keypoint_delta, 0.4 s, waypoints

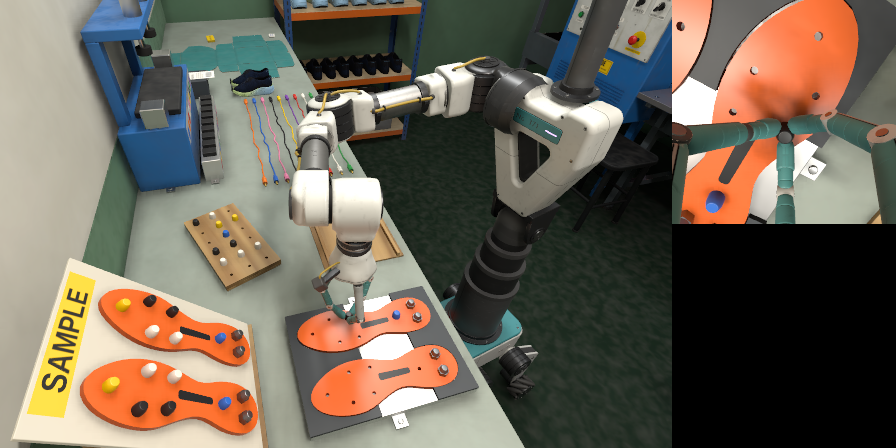R 37 656 442, 0 100 -1, -28 1 96, 8, tips 0 -9 197, 10 5 198, -10 7 198. Base. Camera 1529, 1 67 74, 100 -2 0

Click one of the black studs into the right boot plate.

R499503500518500445486500558t500538481i450472467m549470467 B500500500
